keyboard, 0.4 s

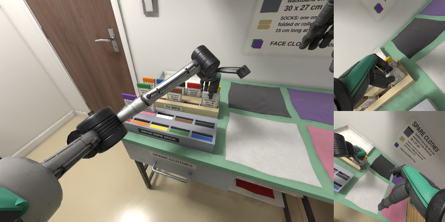R 278 101 256, 0 100 0, 34 0 94, 96, tips 15 -12 123, 21 106 124, 4 106 125, -13 107 122, -28 104 102. L 164 330 466, 2 100 8, -49 8 -87, 4, tips 16 -34 124, 24 -53 126, 5 -53 124, -13 -50 122, -28 -49 109. Base. Head 20 30. Camera 1230, -5 66 75, 100 7 0

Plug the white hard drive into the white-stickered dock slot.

L> r21 x4
